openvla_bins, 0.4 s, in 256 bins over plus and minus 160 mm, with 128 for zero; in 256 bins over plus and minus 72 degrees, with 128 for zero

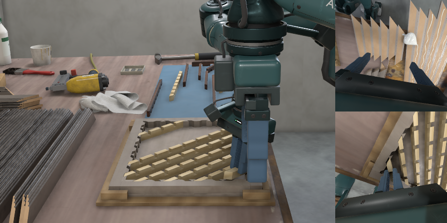R 147 110 1143, -9 90 43, -65 -38 66, 11. L 102 46 664, 4 95 31, -8 31 -95, 110. Base. Camera 516, -4 -95 -30

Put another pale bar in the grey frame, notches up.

129 133 128 127 128 127 1 128 128 128 128 128 128 255 128 128 128
